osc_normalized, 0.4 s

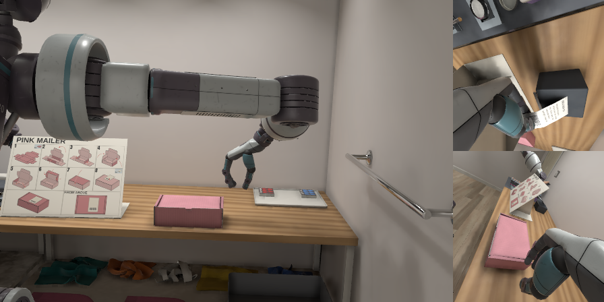R 604 -566 938, 0 1 -100, 41 91 1, 31, tips 21 32 153, 30 83 155, 6 83 154. L 818 151 926, 22 -97 -12, 50 1 87, 0, tips 22 -49 153, 25 -66 155, 9 -55 81. Base. Camera -952 -530 1329, 98 1 -17, 1 -100 3

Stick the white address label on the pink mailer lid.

[0.000, 0.000, 0.000, 0.000, 0.000, 0.000, 0.48, 0.000, 0.000, 0.000, 0.000, 0.000, 0.000, 0.000, 0.000, 0.000, 0.022, -0.001, 0.384, 0.000, 0.000, 0.000, 1.00, 0.000, 0.000, 0.000, 0.000, 0.000, 0.000, 0.000, 0.000, 0.000, 0.000, 0.000, 0.000]
